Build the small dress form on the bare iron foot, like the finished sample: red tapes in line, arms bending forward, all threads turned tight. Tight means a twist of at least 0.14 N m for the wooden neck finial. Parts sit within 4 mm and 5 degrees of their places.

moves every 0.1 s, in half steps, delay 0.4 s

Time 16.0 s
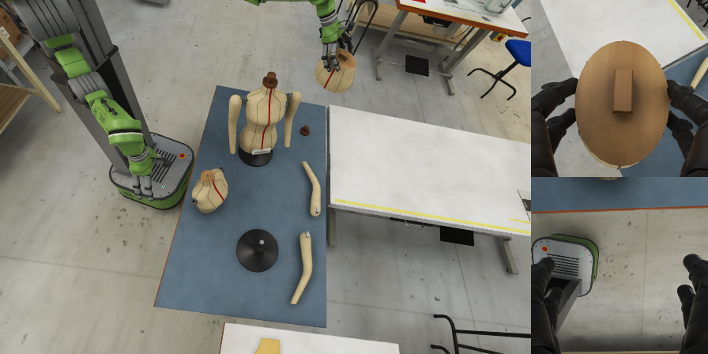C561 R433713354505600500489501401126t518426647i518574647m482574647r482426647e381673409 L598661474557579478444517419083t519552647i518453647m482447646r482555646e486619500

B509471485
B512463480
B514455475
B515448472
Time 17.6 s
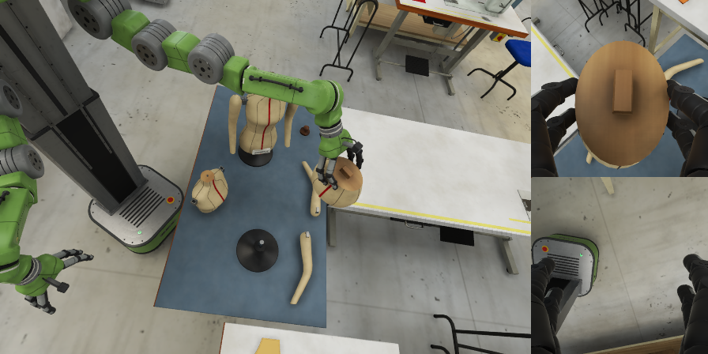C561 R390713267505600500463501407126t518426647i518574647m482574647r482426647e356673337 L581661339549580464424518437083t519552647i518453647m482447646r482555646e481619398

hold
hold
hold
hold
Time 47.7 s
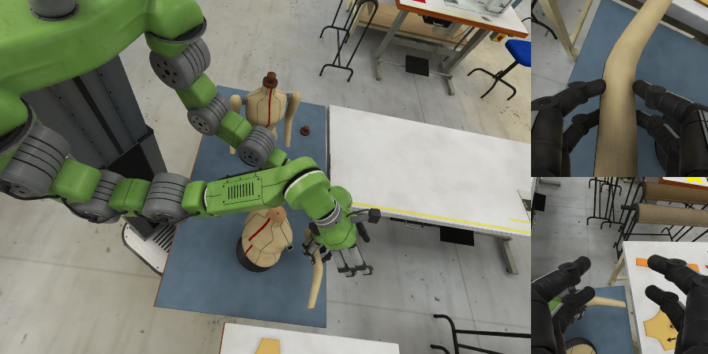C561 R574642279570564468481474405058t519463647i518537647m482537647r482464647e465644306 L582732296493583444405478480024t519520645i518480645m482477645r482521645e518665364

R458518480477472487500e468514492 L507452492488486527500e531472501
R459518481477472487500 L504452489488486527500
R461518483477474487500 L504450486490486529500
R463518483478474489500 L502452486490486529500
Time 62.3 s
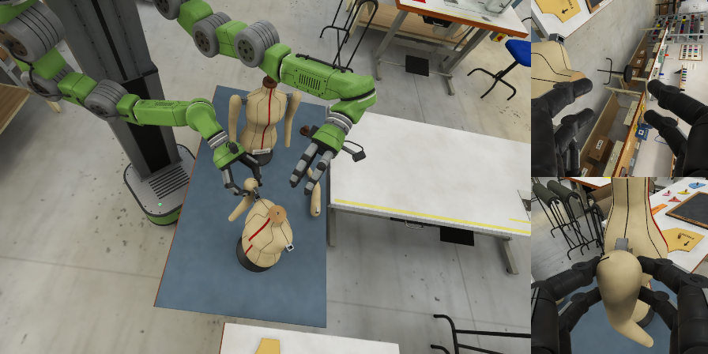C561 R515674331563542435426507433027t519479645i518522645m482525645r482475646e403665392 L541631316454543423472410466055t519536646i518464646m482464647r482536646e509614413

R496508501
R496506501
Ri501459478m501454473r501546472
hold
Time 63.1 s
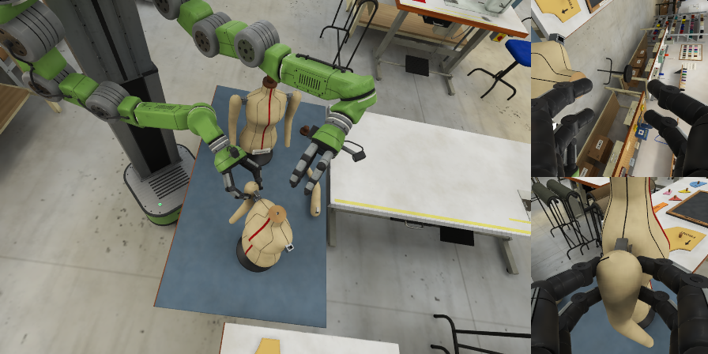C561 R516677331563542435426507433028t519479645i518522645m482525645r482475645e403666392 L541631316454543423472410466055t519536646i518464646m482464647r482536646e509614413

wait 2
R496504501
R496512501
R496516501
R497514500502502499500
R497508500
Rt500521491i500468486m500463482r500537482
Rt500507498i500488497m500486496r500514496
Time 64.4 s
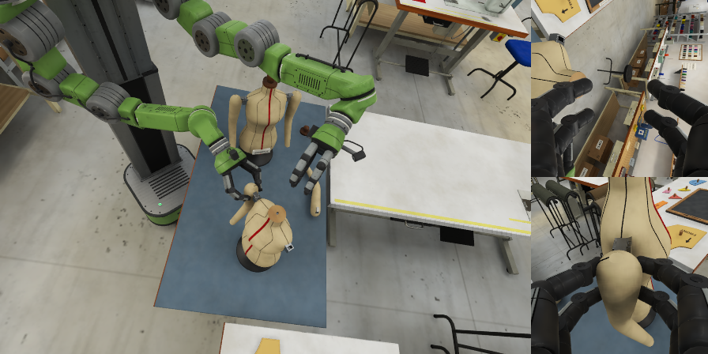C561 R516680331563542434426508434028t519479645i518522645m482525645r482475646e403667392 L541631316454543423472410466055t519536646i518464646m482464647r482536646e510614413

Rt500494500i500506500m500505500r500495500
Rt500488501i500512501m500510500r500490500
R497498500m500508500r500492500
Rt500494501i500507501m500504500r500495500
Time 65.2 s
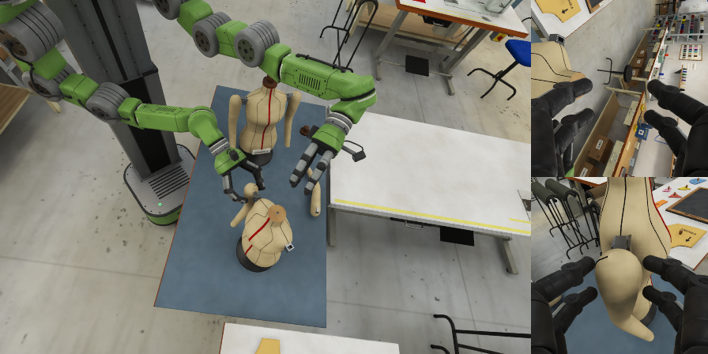C561 R516681331563542435426507434052t519466646i518534646m482535646r482465646e403667392 L541631316454543423472410466055t519536646i518464646m482464647r482536646e510614413

R468480528 L511498514e512504503
R457470542e485498507 L513500523501500502500i500497500e517510505
R451460547498498501500 L514504530502500503500e516510508
R456442535496492501500e475496510 L513502533505500506500e517506509
R467422513497488502500e488498502 L514504530506500508500e517502509
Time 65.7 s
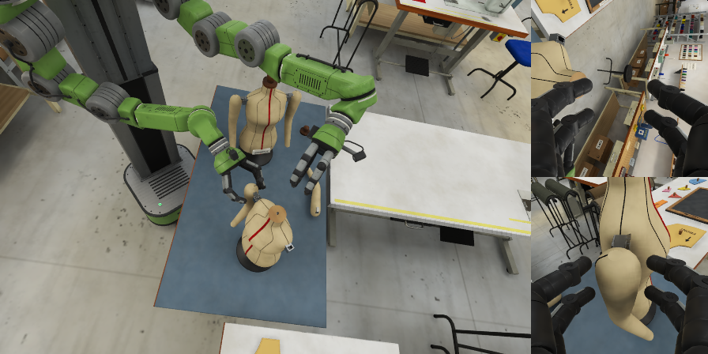C561 R515680332563542435426507434055t519464646i518536646m482536646r482464646e402667393 L542631316454543423473410466056t519536646i518464646m482464647r482536646e510614413

R484414492495488504500 L512504524505498506500e513496507
R498410478493492503500e508480494 L509502518505498503500e509492505
R506426482493496503500e517490492 L503502510e507494502
R510446490494500505500e521496494 Le503498500
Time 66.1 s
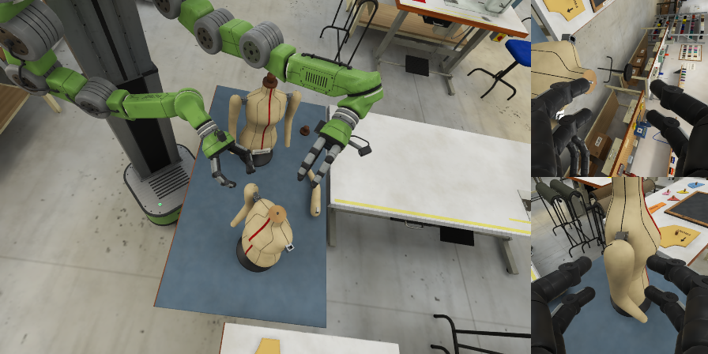C561 R505669341565542436428506430055t519464646i518536646m482536646r482464646e393667396 L546632323452544424476410463061t519538646i518461646m482462647r482539646e514616415

R506466498
hold
hold
R494498499499500498500
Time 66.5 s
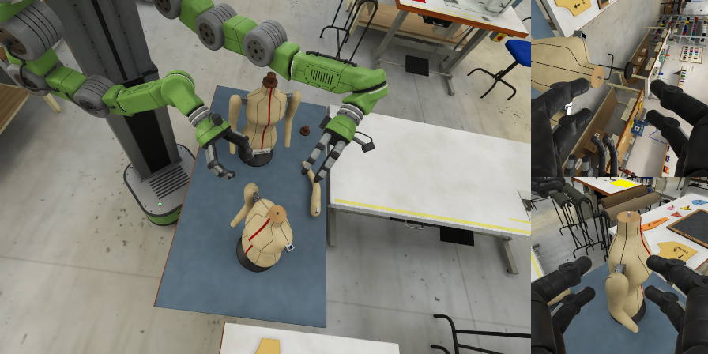C561 R505653338568540438432501426055t519464646i518536646m482536646r482464646e396663394 L549633325452545425478411461061t519538646i518461646m482462647r482539646e516615416

hold
hold
hold
hold
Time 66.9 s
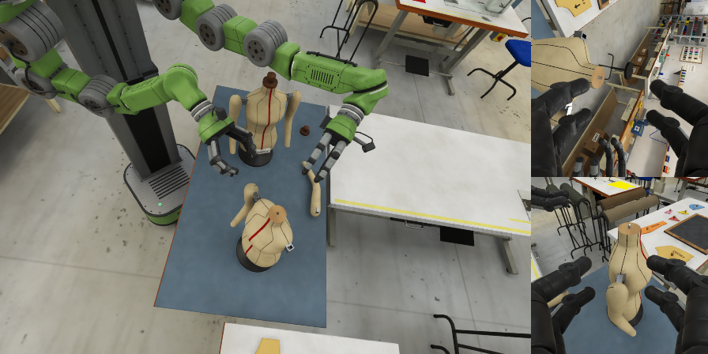C561 R506649338567540437432499427055t519464646i518536646m482536646r482464646e399662394 L549633325452545425478411461061t519538646i518461646m482462647r482539646e516615416

Re523528494
R496500501 L493498501
hold
R497498500
hold
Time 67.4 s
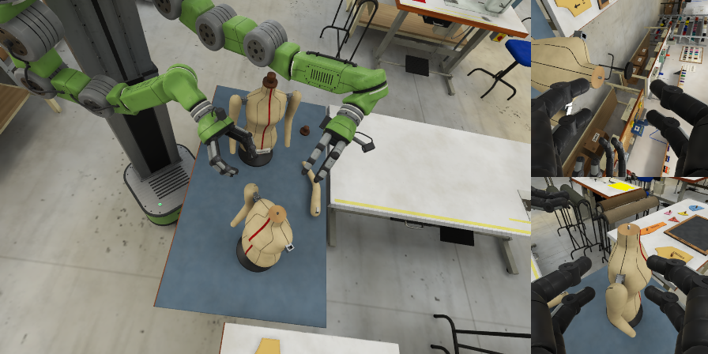C561 R506649337567540437432499427055t519464646i518536646m482536646r482464646e399662394 L549633325452545425478411461061t519538646i518461646m482462647r482539646e516615416

hold
B503499505
B511498518
B522497535
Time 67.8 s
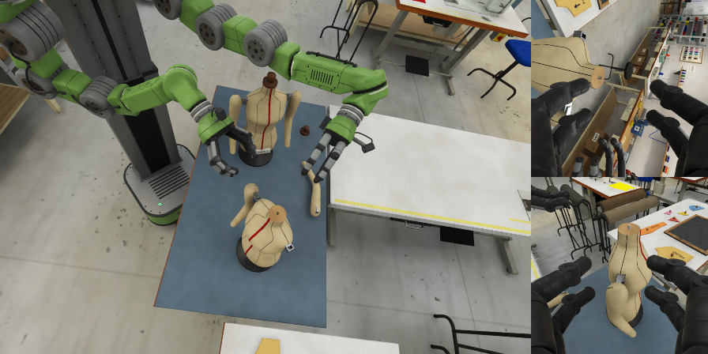C561 R506649337567540437432499427055t519464646i518536646m482536646r482464646e400663394 L549633325452545425478411461061t519538646i518461646m482462647r482539646e516615416

B532496550
B537495557
B536495556
B531496549
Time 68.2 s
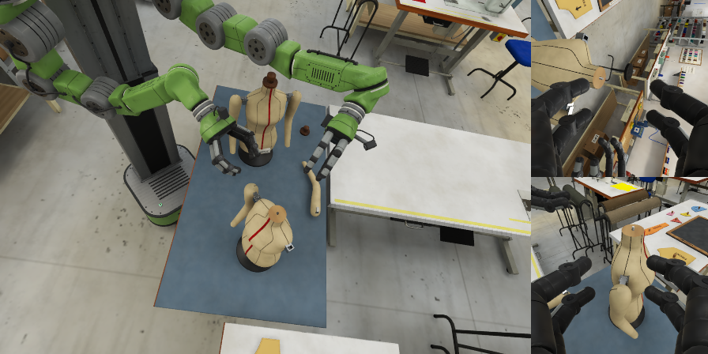C561 R509649339568540439434499425055t519464646i518536646m482536646r482464646e402663392 L552632328454545423479411460061t519538646i518461646m482462647r482539646e517615417

B522497536
B510499517
hold
hold
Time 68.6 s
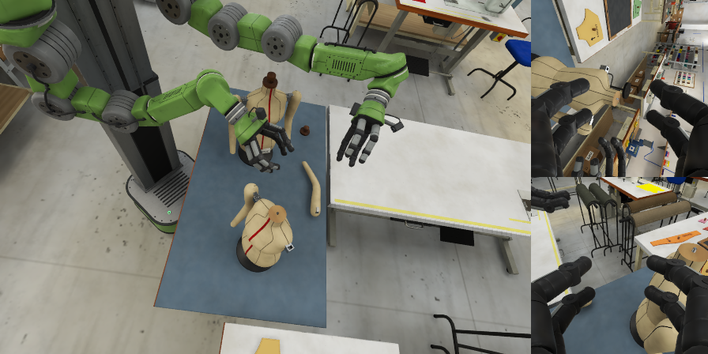C561 R535650345577540451447499415055t519464646i518536646m482536646r482464646e420663381 L579634341467545417486411457061t519538646i518461646m482462647r482539646e529615425

L484496500500500500500
hold
hold
hold
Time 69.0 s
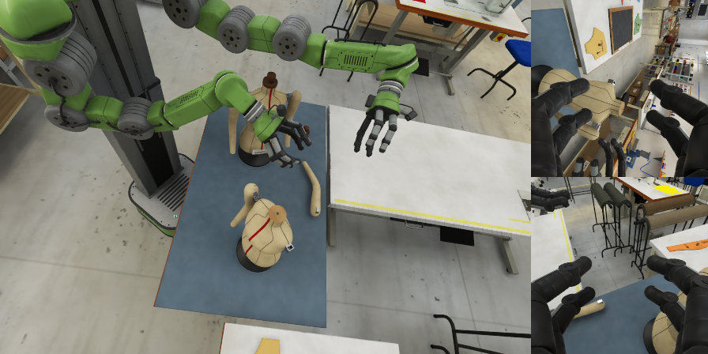C561 R545649350580540456452498412055t519464646i518536646m482536646r482464646e426663378 L590633349472545415489411457061t519538646i518461646m482462647r482539646e533616429

hold
hold
hold
L494508518504500499500
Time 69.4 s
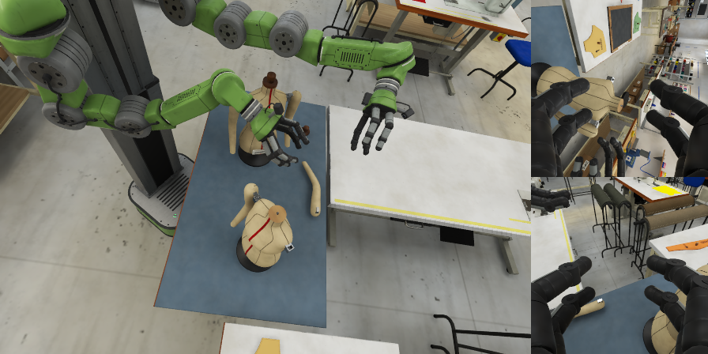C561 R544649350580540456452499412055t519464646i518536646m482536646r482464646e427663378 L588633349472545415489411457061t519538646i518461646m482462647r482539646e533615428

L503524533507500499500
L513538551509498498500
L518550567513498497500
L516554577516498498500
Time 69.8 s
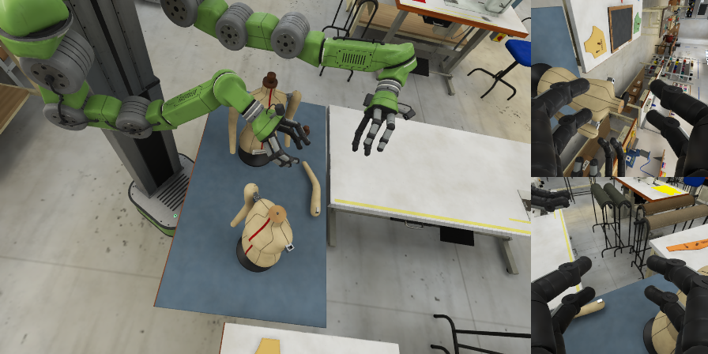C561 R544649350580540456452499412055t519464646i518536646m482536646r482464646e427663378 L588633349472545415489411457061t519538646i518461646m482462647r482539646e533615428

R496498501e502498499 L510554579516498498500e505526532
Re501498502 L507556579516498498500e502530532
Re502496499 L506556577517496496500e501530530
L504556579517496496500e495530532
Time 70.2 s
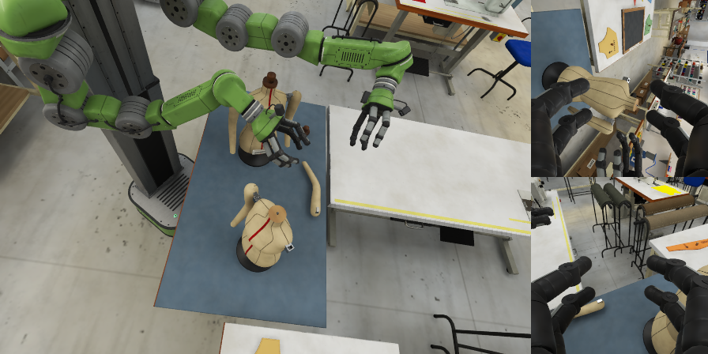C561 R544649350580540456452499412055t519464646i518536646m482536646r482464646e427663378 L592641359473551418488414450061t519538646i518461646m482462647r482539646e534617433

L503558577516494498500e494532531
Re504498499 L501560578517494499500e494536528
L500560580519494498500
L498560578519492498500
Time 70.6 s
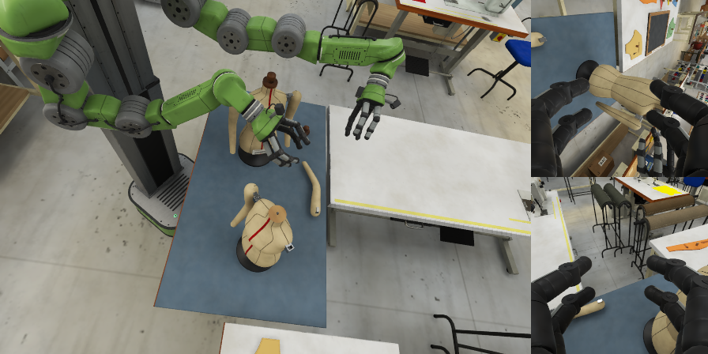C561 R544649350580540456452499412055t519464646i518536646m482536646r482464646e426662378 L596654377477561425488421440061t519538646i518461646m482462647r482539646e535624440

L496558575519492498500
L494560576519492498500
L495562573519492498500
L492564573519490498500
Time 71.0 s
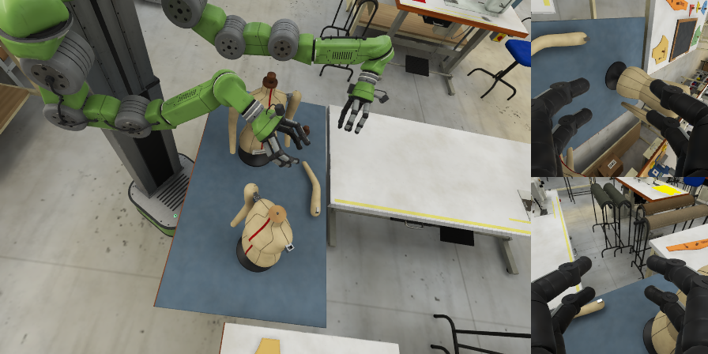C561 R544649350580540456452499412055t519464646i518536646m482536646r482464646e426662378 L597668395481571432490430429061t519538646i518461646m482462647r482539646e532632448

L491564572519488498500
L489568570520486499500
L488568568522486498500
L487570567522486498500
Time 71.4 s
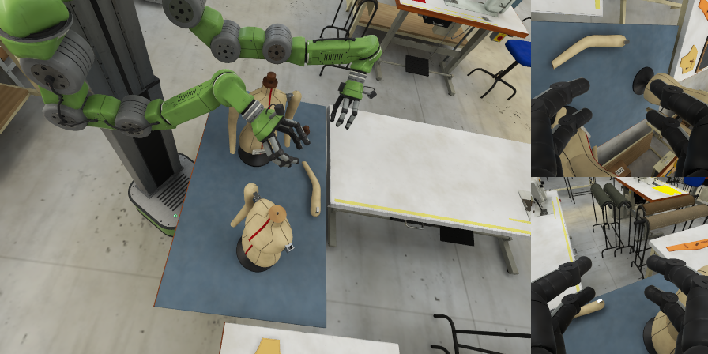C561 R544649350580540456452499412055t519464646i518536646m482536646r482464646e426662378 L598682413487580441494440420061t519538646i518461646m482462647r482539646e529641453

L486572565521484501500
L486574562523484500500
L486574560523484500500
L485576558523482500500
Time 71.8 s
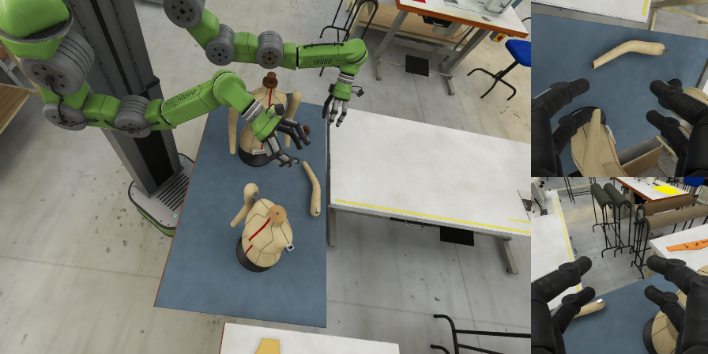C561 R544649350580540456452499412055t519464646i518536646m482536646r482464646e426662378 L596698429493588453502453412061t519538646i518461646m482462647r482539646e523651458

L484578557523482500500
L484582551524480501500
L486584547526478500500
L487584541526478500500
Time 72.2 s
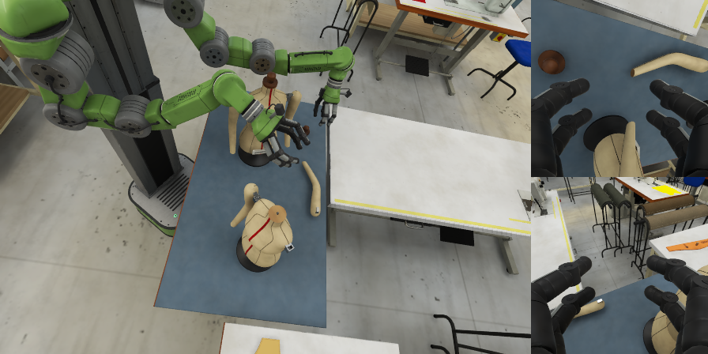C561 R544649350580540456452499412055t519464646i518536646m482536646r482464646e426662378 L594715443498594467513467406061t519538646i518461646m482462647r482539646e518661460

L488580533524480501500
L490564523520482502500
L494546515516486500500
L495522507
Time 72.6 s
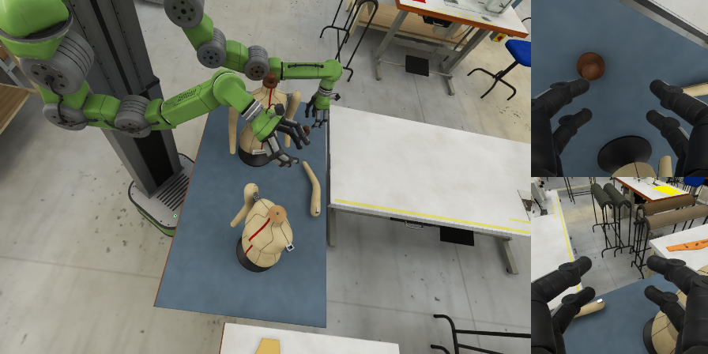C561 R544649350580540456452499412055t519464646i518536646m482536646r482464646e426662378 L592733456500599484528484405061t519538646i518461646m482462647r482539646e514669461

L496504501
hold
hold
hold
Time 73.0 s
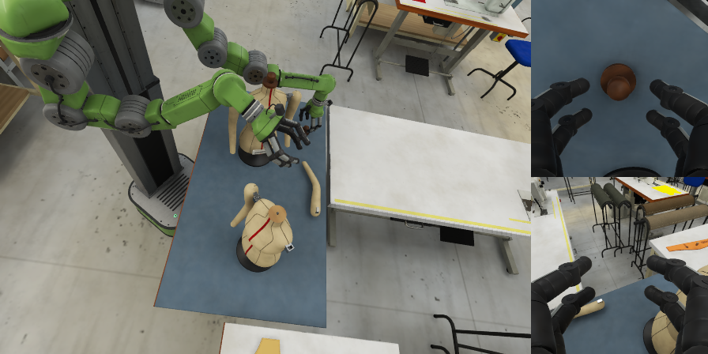C561 R544649350580540456452499412055t519464646i518536646m482536646r482464646e426662378 L590748462499600498540499409061t519538646i518461646m482462647r482539646e514673460

hold
L499498498
L500498497
hold
